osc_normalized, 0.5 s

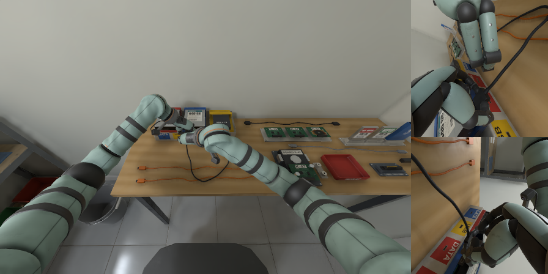R 530 64 925, 73 0 -68, -1 100 -1, 8, tips 14 24 90, 15 53 91, 5 36 62. L 580 81 895, 24 0 -97, 1 100 1, 11, tips 15 -22 91, 15 -54 92, 5 -38 53. Base. Head 0 40. Camera 154 1 1349, 67 0 -74, 0 -100 0

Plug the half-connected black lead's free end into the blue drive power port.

[0.172, 0.084, -0.149, 0.008, -0.016, -0.007, 0.84, 0.000, 0.001, -0.007, 0.003, 0.001, -0.001, 0.000, 0.000, 0.000, 0.013, -0.001, -0.002, 0.000, 0.000, 0.000, 1.00, 0.000, 0.000, 0.000, 0.000, 0.000, 0.000, 0.000, 0.000, 0.000, 0.000, 0.000, 0.000, 0.000, 0.000]
